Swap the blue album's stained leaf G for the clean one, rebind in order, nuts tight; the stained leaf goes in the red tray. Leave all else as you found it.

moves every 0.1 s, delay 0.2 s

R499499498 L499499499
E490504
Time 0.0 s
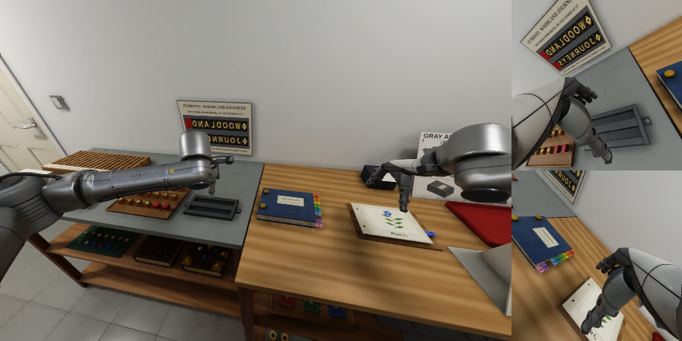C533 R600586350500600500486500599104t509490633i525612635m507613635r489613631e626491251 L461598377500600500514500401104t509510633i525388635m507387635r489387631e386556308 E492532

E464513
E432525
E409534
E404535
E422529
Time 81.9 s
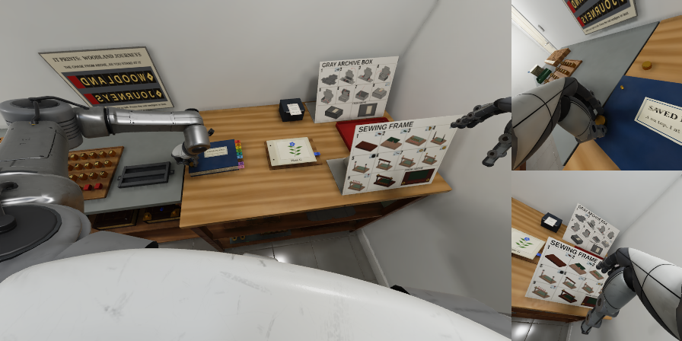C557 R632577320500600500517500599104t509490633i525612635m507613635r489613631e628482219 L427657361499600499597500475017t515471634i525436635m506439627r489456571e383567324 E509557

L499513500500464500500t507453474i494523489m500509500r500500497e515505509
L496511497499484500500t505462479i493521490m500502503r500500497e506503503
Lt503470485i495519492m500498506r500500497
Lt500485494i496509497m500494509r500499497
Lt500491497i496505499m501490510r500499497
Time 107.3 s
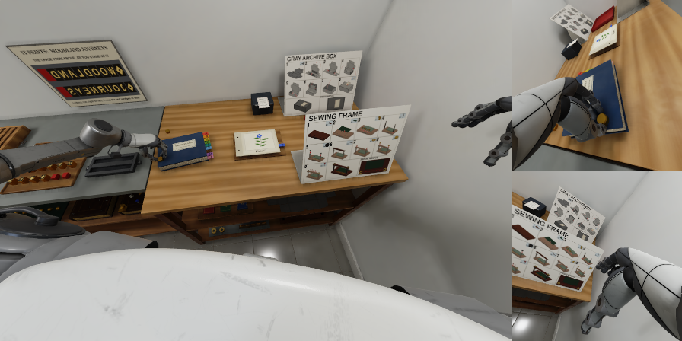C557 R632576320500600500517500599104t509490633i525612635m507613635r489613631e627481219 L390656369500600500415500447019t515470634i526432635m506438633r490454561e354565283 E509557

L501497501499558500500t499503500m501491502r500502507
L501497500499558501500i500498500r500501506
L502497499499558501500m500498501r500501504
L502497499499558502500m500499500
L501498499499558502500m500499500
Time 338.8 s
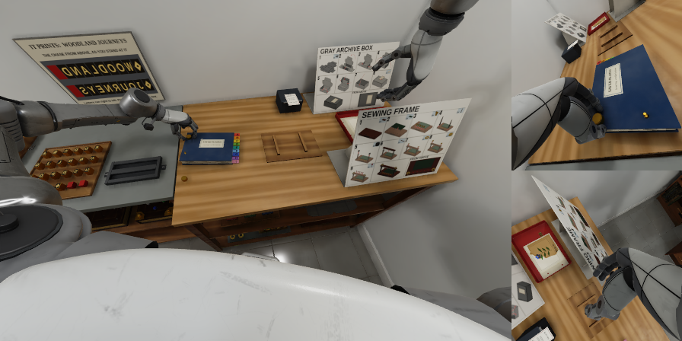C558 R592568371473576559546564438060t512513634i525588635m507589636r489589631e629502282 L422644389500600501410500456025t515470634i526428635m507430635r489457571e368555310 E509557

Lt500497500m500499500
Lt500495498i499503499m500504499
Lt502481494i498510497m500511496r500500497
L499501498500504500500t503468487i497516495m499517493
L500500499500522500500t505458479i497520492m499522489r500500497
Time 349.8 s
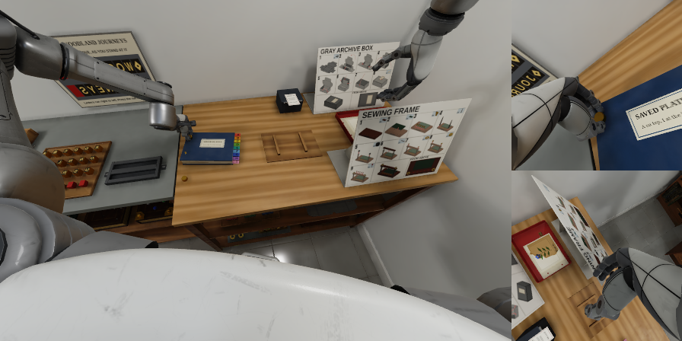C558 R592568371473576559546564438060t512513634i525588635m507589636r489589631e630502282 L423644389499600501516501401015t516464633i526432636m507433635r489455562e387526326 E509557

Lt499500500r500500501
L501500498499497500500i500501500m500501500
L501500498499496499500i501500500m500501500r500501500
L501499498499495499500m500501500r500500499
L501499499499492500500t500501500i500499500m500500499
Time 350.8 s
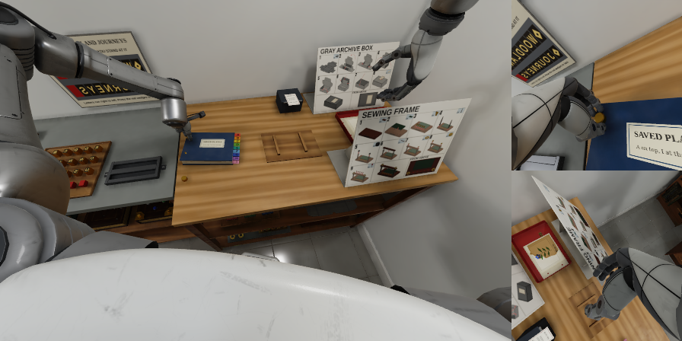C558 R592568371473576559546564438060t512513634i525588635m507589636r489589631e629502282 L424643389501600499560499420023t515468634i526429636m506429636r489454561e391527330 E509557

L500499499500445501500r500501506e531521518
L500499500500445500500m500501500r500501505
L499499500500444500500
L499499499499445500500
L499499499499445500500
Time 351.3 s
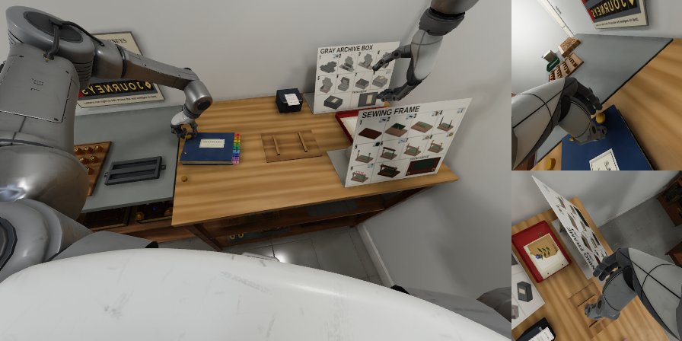C558 R592568371473576559546564438060t512513634i525588635m507589636r489589631e629501281 L423642389500600500600500509033t515473634i526424635m506424635r489456570e405537338 E509557

L499500499500446501500
L499500498500447501500
L499500498500447500500
L499499498501447500500
L498499498501446500500
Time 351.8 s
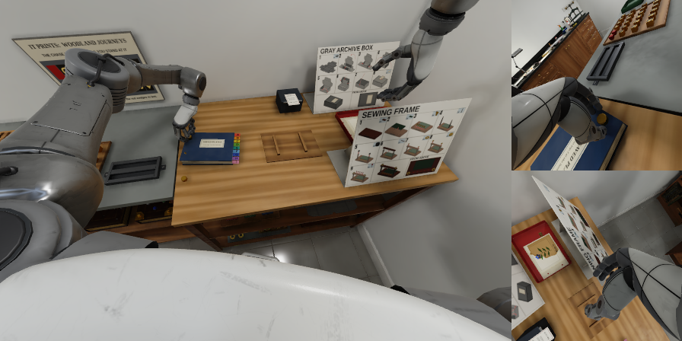C558 R592568371473576559546564438060t512513634i525588635m507589636r489589631e629501281 L423642389500600499544501590033t515473634i526424635m506424635r489456571e412553341 E509557

L498499497500447500500
L498500497500447499500
L499500497501446500500
L498499497501446500500
L499499497501446499500e450495469
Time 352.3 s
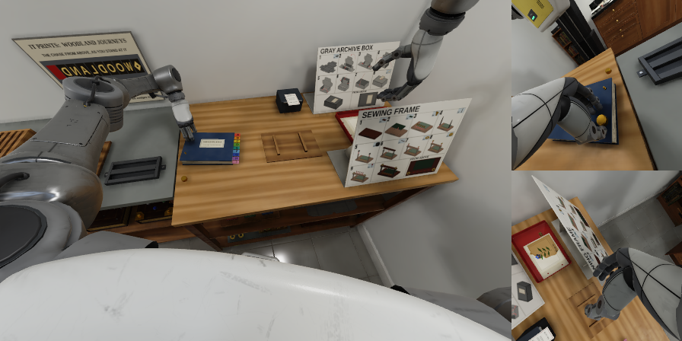C558 R592568371473576559546564438060t512513634i525588635m507589636r489589631e629501281 L423642389499600499448501585033t515473634i526424635m506424635r489456571e405564336 E509557

L500499497501446499500
L501500497501446500500
L501502497502446500500
L501503497502450499500
L501501498502469499500
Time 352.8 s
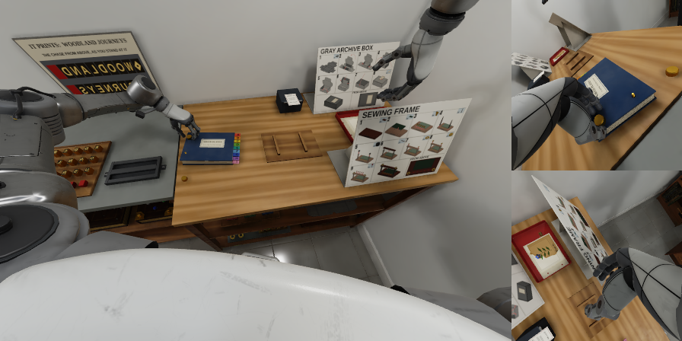C558 R592568371473576559546564438060t512513634i525588635m507589636r489589631e629502281 L423643389499600498400499500033t515473634i526424635m506424635r489456571e379560320 E509557

L502499498502489499500
L502499499
hold
hold
hold
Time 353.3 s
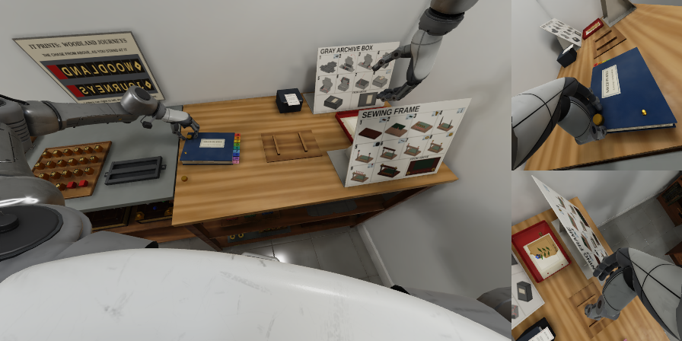C558 R592568371473576559546564438060t512513634i525588635m507589636r489589631e629502282 L423644389500600499407500463033t515473634i526424635m506424635r489456571e369557311 E509557

L500499499t500499500m500501500
L500500500501501501500t501496500i500504500m500504500
Li500507500
L500500499t501496500i500504500m500504500
Lt500497500i500504500m501504500
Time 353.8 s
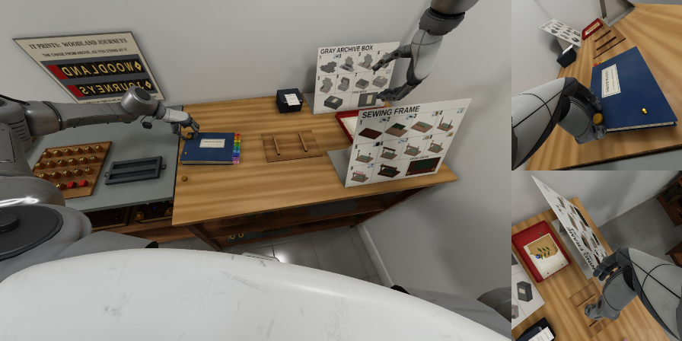C558 R592568371473576559546564438060t512513634i525588635m507589636r489589631e629502282 L423644389500600500407500464029t515471634i526426635m506427635r489456571e369557311 E509557

Lt500497500i500504500m501504500
Lt500500501i500502500m500501500
Lt501487496i499506498m499505498r500500499
Lt503469487i498515494m499514493r500500497
Lt506457478i497521492m499521490
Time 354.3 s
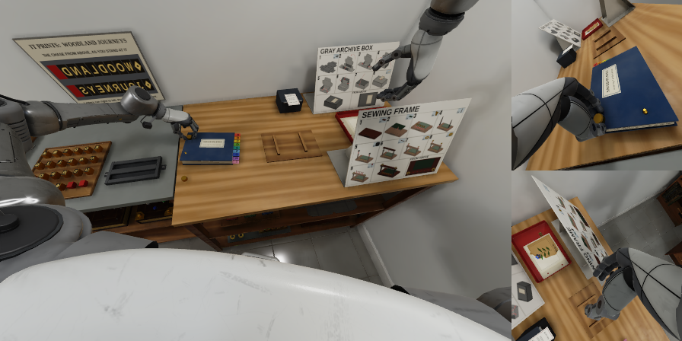C558 R592568371473576559546564438060t512513634i525588635m507589636r489589631e629502282 L423644389500600500407500464021t515468634i526430635m507431635r489456571e369557311 E509557

L501499499500504500500t504463482i497515494m499518491r500500497
L501499499500522500500t504462481i497516494m499520491r500500497
L501499500500542500500t504466484i497514495m499518492r500500497
L501499500500551500500t502471487i498512496m500515494r500499497
L501499500500553501500t502476491i499508498m500512496r500499497
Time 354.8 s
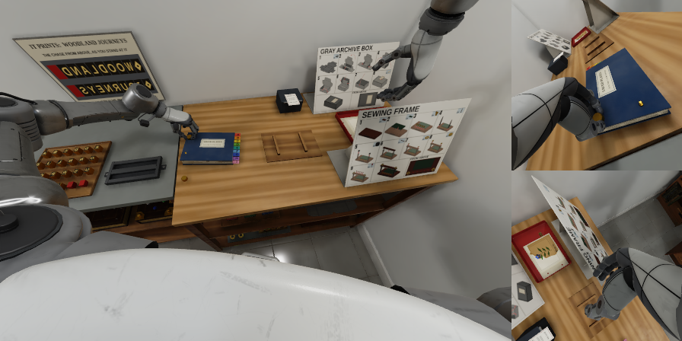C557 R592568371473576559546564438060t512513634i525588635m507589636r489589631e629502282 L423644389499600500401500486014t516463633i525435634m506433634r489456566e372559313 E509557

L501499500500554501500t500484494i500505499m501508497r500499497
L501499500499554501500t499489497i500503500m501506498r500499497
L502499500499554502500t499490497i500502500m501505498r500499497
L502500499500554502500t499490497m500507497
L502500499500554501500t499488497i499503499r500499499
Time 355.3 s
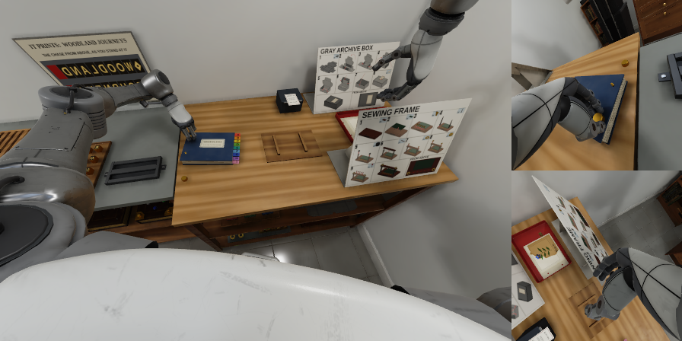C558 R592568371473576559546564438060t512513634i525588635m507589636r489589631e629502282 L422644389501600501434500575016t516465633i525434635m506432635r489455562e395565331 E509557

L502500499500554501500t500485495i499505498m500508496
L502500499500554502500t500481494i499507498m500510496
L502499498500555502500t500481493e514475509
L501499498499555501500t500478492i499509497m500512495
L501499498499554501500t500478492
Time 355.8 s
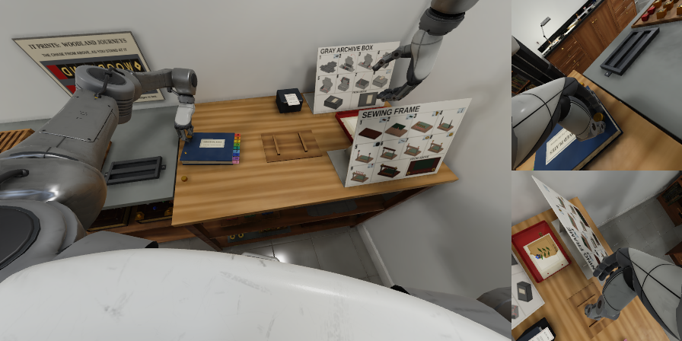C558 R592568371473576559546564438060t512513634i525588635m507589636r489589631e629501281 L423644390500600501527499596015t516464633i525433635m507432635r489453560e412560340 E509557

L501499498500554501500t500479492
L500499498500554500500t500480493m499512495
L500499498499554500500t499480493i498508497
L500499497499554501500t499481493m499511495
L500499497500553501500t499482494i499507498
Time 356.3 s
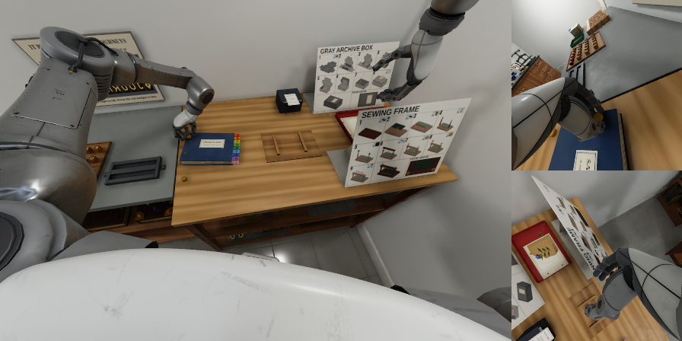C558 R592568371473576559546564438060t512513634i525588635m507589636r489589631e629502281 L423644390500600501596500528015t516464633i526434634m507433635r489453560e409544340 E509557

L500499497500553500500t499482494
L499499497500553500500t499481494i499508498m500512495e479480487
L499499497500554500500t499482494
L499499498500554500500t498484495i499507498m500510496
L499499498500550500500t497490497i499504499m501508497
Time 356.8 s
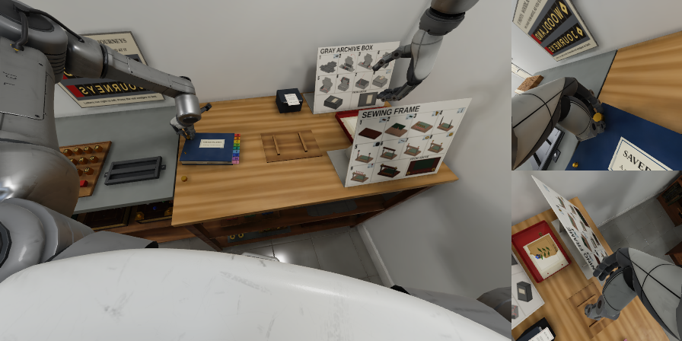C558 R592568371473576559546564438060t512513634i525588635m507589636r489589631e629501281 L424644389500600500575500434015t516464633i526433635m506432635r489453560e399531335 E509557

L499499498500531500500t497490497
Lt497490497
L500499499501502500500t497491497m500507497
Lt497491497i499504499
Lt497491497
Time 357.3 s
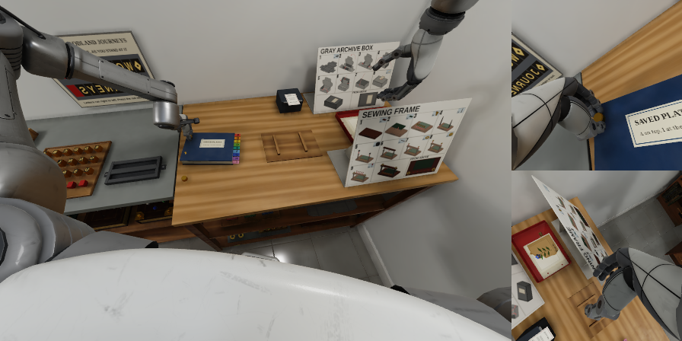C558 R592568371473576559546564438060t512513634i525588635m507589636r489589631e629501282 L424644389499600500527500404016t516465634i526433635m507432635r489453560e389526327 E509557

Lt498493498i500503499m500506497
L500499498500498500500t499497499i500501499m500502499
L500499499500496499500t500501500i500499500m500499500
L500498499500496499500e506499504
L500498499500493500500t500501500i500499500m500499500
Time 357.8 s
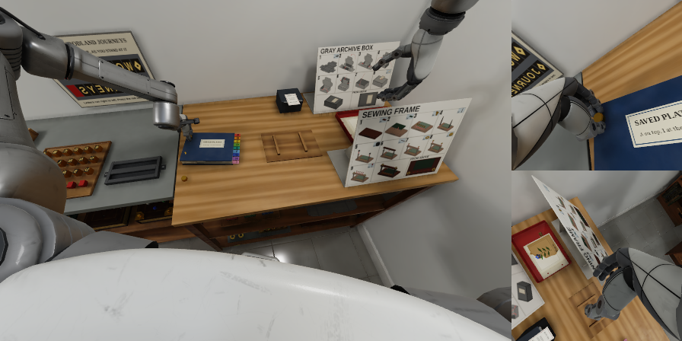C558 R592568371473576559546564438060t512513634i525588635m507589636r489589631e629501281 L424644389500600500529500404017t516465634i526432635m507431635r489453560e388526327 E509557

L501495500500476500500t500501500i500499500m500499500
L500493500500457500500t500503500i500497500m500497500
L500494500500448501500t499506500i500494500m500495500r500501503
L501496500499446501500r500501506e534516522
L502498499499445500500
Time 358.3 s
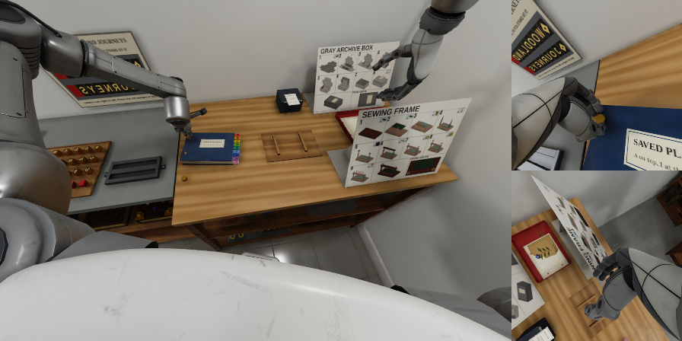C558 R592568371473576559546564438060t512513634i525588635m507589636r489589631e629501282 L423642389501600500568500427023t516468634i526429635m507428635r489453560e393527331 E509557

L501498499500445500500t500502500r500501506
L500499499500445501500r500501505
L499499499499446500500r500502504
L499500499499446500500
L499500499500446500500r500501501
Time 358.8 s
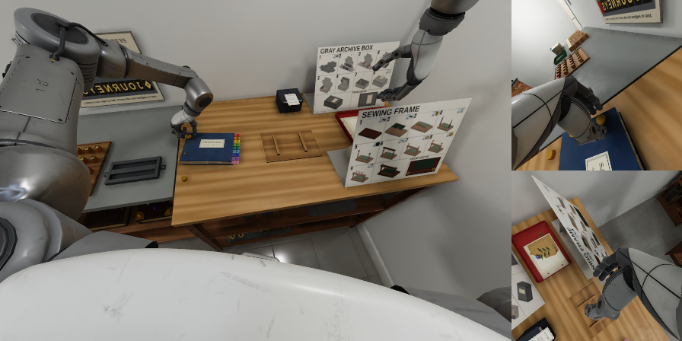C558 R592568371473576559546564438060t512513634i525588635m507589636r489589631e629501281 L423642390500600500598500520032t515473634i526425635m507425635r489456569e407538339 E509557

L499500499500447500500
L499500499500447500500
L499500499500447500500
L499502498501447500500
L498503497501447500500
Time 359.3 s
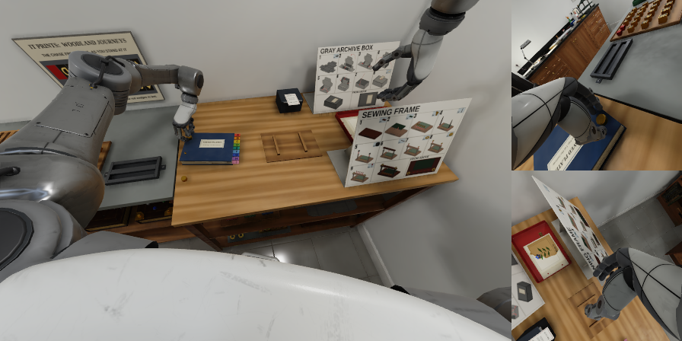C558 R592568371473576559546564438060t512513634i525588635m507589636r489589631e629501281 L423642390500600499534501594032t515473634i526425635m507425635r489457571e412554341 E509557

L498504497500450499500
L498502498500469499500
L499500498501489500500
hold
L501499498
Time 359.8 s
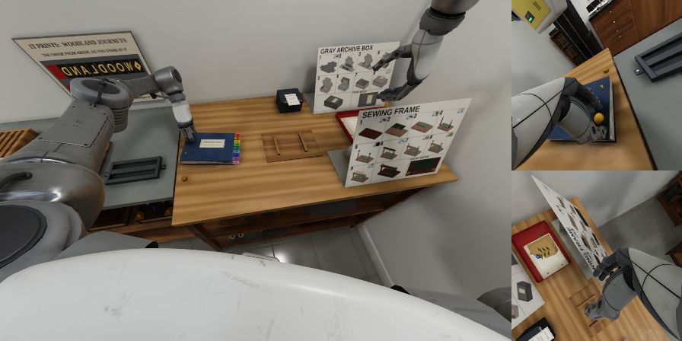C558 R592568371473576559546564438060t512513634i525588635m507589636r489589631e630501281 L423643390500600499458501591032t515473634i526425635m507425635r489457571e407565337 E509557

hold
hold
hold
hold
L500499497
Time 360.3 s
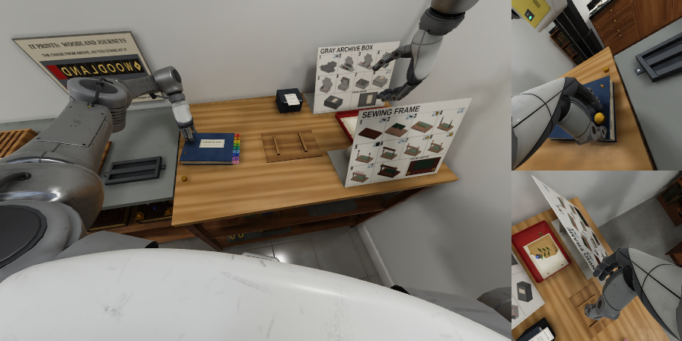C558 R592568371473576559546564438060t512513634i525588635m507589636r489589631e629501281 L423643390500600500458500591032t515473634i526425635m507425635r489457571e406565336 E509557

hold
L500499497
hold
hold
L501500497500500499500t500498501i500502501m500504500
L502501497t501497501i500504501m500505500
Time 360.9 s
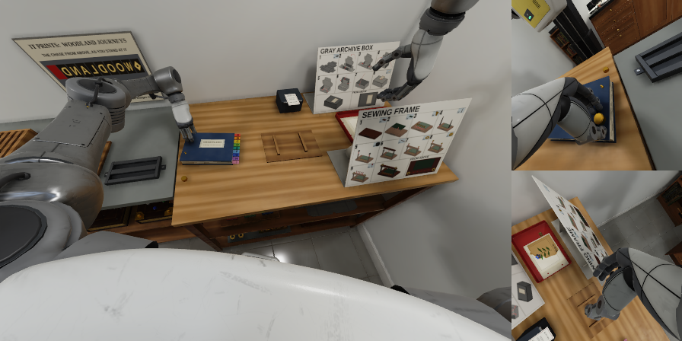C558 R592568371473576559546564438060t512513634i525588635m507589636r489589631e629501281 L422644390500600500458500591032t515473634i526425635m507425635r489457571e405565336 E509557

L501501497t501496500i500505500m500505500
Lt501494500i500507500m500505500
Lt500498499i499503499m500501499
Lt502480494i498511497m499509496r500500499
Lt504463484i497520493m499518492r500500497
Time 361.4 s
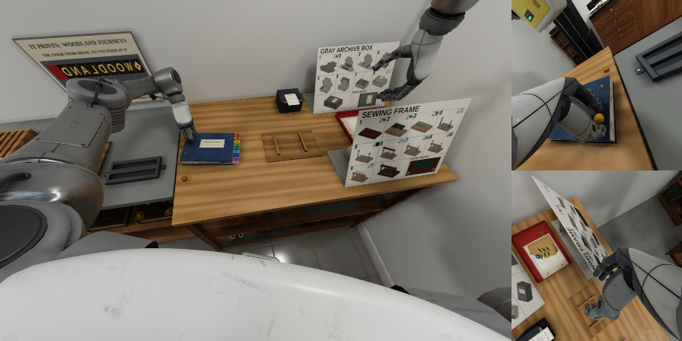C558 R592568371473576559546564438060t512513634i525588635m507589636r489589631e629502282 L423644389501600500458500591022t515470634i526430636m507432635r489457571e405565336 E509557

Lt506454476i497523490m499522489
Lt506456477r500500497
Lt505460480i496519492m497520490r500500497
Lt504466485i496515494m494517492r500500497
L500499497500503500500t503474490i497511497m496513495r500499497
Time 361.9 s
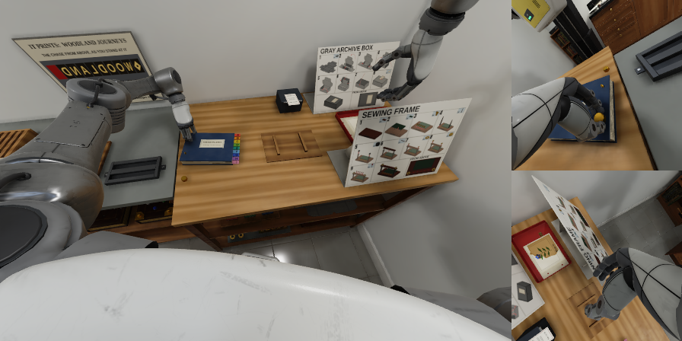C558 R592568371473576559546564438060t512513634i525588635m507589636r489589631e629501281 L423644389500600500458500591014t516465633i527436634m512433634r489457567e405565336 E509557

L501499497500514500500t502482494i499507498m501508497r500499497
L501499498500526500500t501490497i499503499m501504499r500499497
L501499498500532500500t500492498i500502499m500503499r500499497
L501500498500533500500t500495499i500502499m500502499
L501499498501533500500t500493499r500498499
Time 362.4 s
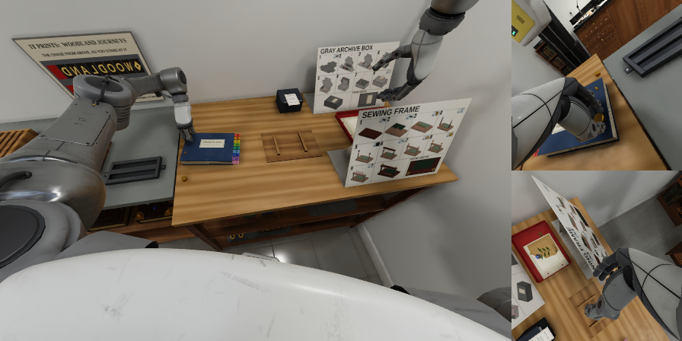C558 R592568371473576559546564438060t512513634i525588635m507589636r489589631e629501281 L423644389501600500489500599016t516466634i525434635m507434635r489455562e410563339 E509557

L501499498501534500500t501488497i499505499m500505498
L501500498500534501500t502480493i498509497m500508496
L500500498500533501500t502480493i498510497e509485506
L499500499500533500500t501481494i499511497m500507498
L499499499500533500500t501482494m500506498r500500499
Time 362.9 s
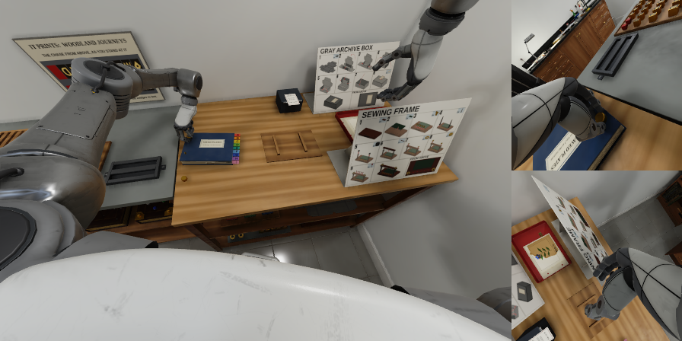C558 R592568371473576559546564438060t512513634i525588635m507589636r489589631e629501282 L423644389501600500543500590015t516466634i525433635m507436634r489453561e412557340 E509557

L499499499500533500500t501482494
L499500500500533500500t500489497i499507498m500502499
L500500500501532500500t500494499i499505499m500501500
L500500499501532500500t500494499m500501500
L500500500500533500500t500495499i499505499m500501500
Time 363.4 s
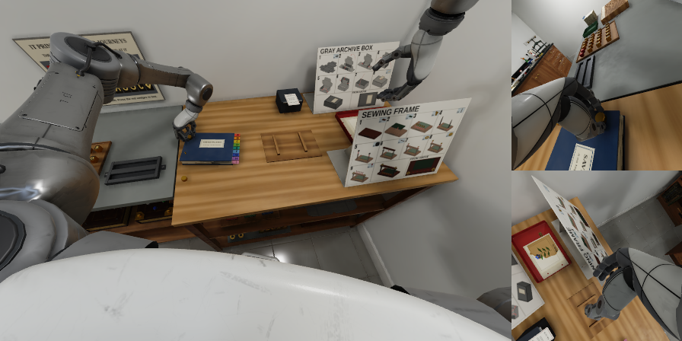C558 R592568371473576559546564438060t512513634i525588635m507589636r489589631e629502282 L423644389500600500587500548016t516466634i526432635m507435634r489453560e411547341 E509557

L500500500500531500500t500495499i499505499m500499500r500500501
L501500500500519499500t499501500i500502500m500498501r500501503
L501500500t499501500r500502505
Lt499501500m500499500r500502506
L501500500501500500500r500501505
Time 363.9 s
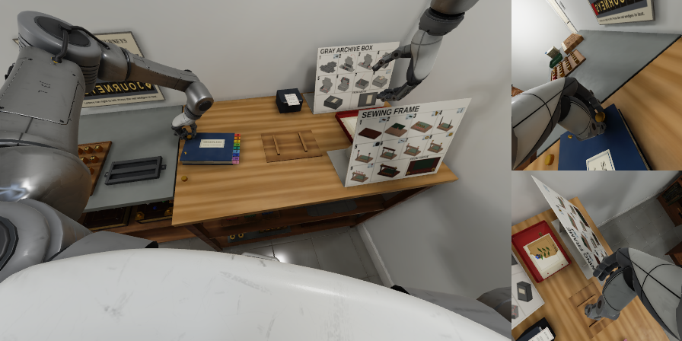C557 R592568371473576559546564438060t512513634i525588635m507589636r489589631e629502282 L424644389500600499600500503018t516466634i525431636m506434635r489454562e407539340 E509557

Lr500501504
Lt500498500i500503499m500501500
L500500499500499499500t500496499i500504499m500502499r500500501
L500500499500497499500t500499499i500501499m500500499
L501499500500495499500t499504500i500497500m500495500r500500502
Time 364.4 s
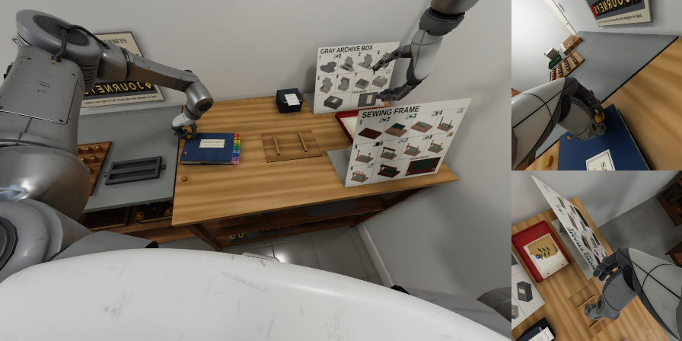C558 R592568371473576559546564438060t512513634i525588635m507589636r489589631e629502282 L424644389500600500600500502019t516467634i526431636m506433635r489456569e407538339 E509557

L501499500500495500500t499507500i500494499m500492500
L500498499500492500500i500494499m500493500
L500496499500474500500i500496500r500500501
L499494501500455500500
L499495501500445500500t500501500
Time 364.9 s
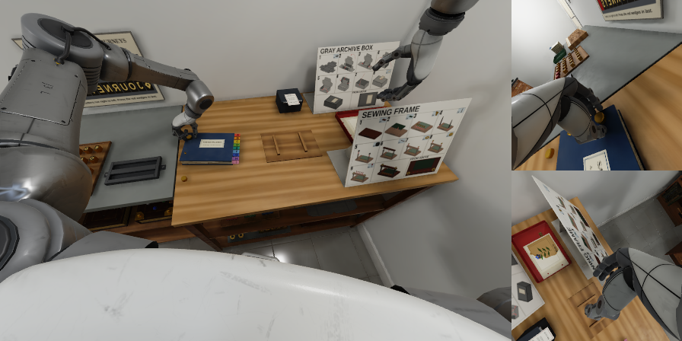C558 R592568371473576559546564438060t512513634i525588635m507589636r489589631e629502281 L423644389500600500599500515031t515473634i526426635m506425635r489456571e407539339 E509557

L499497500500443499500
L499498499500443499500
L498499498500443500500
L498499497500443500500
L498500497500443499500
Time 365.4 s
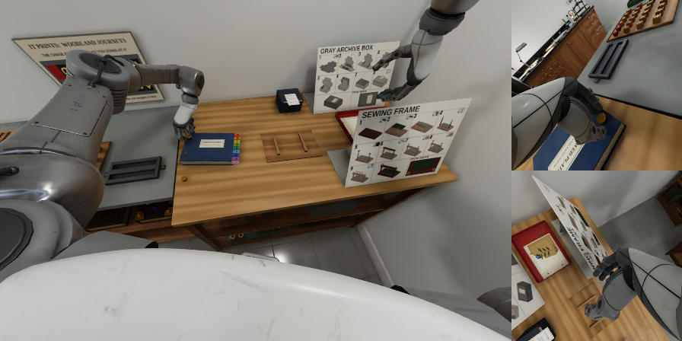C558 R592568371473576559546564438060t512513634i525588635m507589636r489589631e629501281 L423642390501600500538500593033t515474634i526424636m506425635r489456571e412553340 E509557

L498501497500443499500
L498502497500443500500
L499503497500444500500e458503477
L499503497501447499500
L499501497501466498500
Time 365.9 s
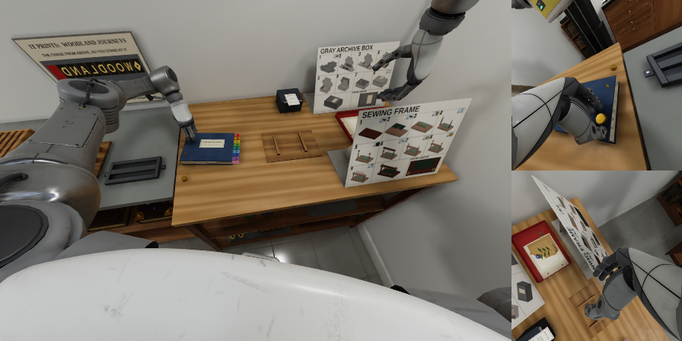C558 R592568371473576559546564438060t512513634i525588635m507589636r489589631e629501281 L423643390499600500437500578033t515474634i526424636m506425635r489456571e402564335 E509557

L500499497
L502499498500498499500
L502499499500500500500
L501499499
hold
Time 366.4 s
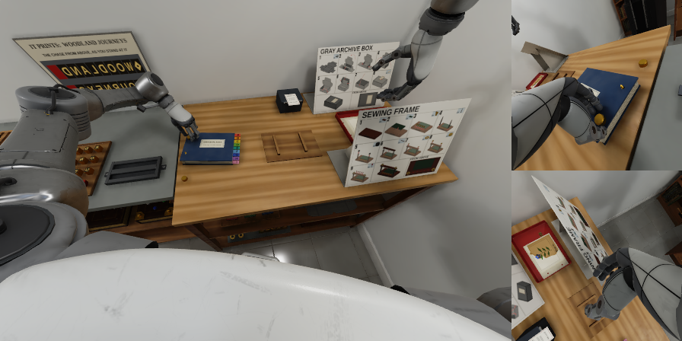C558 R592568371473576559546564438060t512513634i525588635m507589636r489589631e629502282 L423644389501600499412501547033t515474634i526425636m506425635r489456571e388563327 E509557

Lt500499500i500503500m500501500
L499500498t501495500i500506500m500504500
L499502498501501501500i500506500
Li500506499m500504500
Lt501497500m500504500
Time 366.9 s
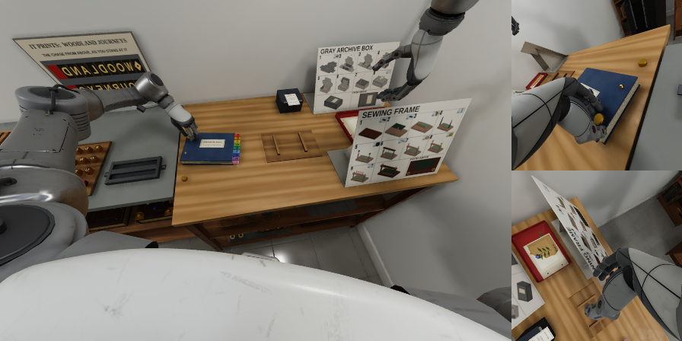C558 R592568371473576559546564438060t512513634i525588635m507589636r489589631e629502282 L423644389501600500412500547026t515470634i526429636m506428635r489456571e388563327 E509557

L500501499t500497500m500504500
Lt501490497i499506498m500504498r500500499
Lt503473490i497514496m500511495r500500497
Lt505461481i497519493m499518491
Lt505461481i497520493m499519491r500500497
